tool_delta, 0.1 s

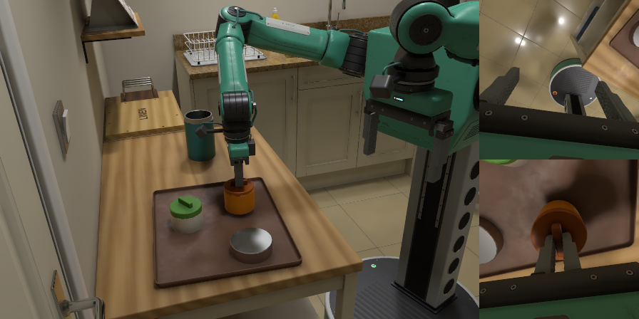R -25 563 992, 0 100 0, -10 0 99, 12. L 243 316 605, 0 100 0, -57 0 82, 110. Base. Camera 661, -2 45 89, 100 4 0

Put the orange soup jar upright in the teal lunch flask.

R504514464500500508488 L499500500 B500500500
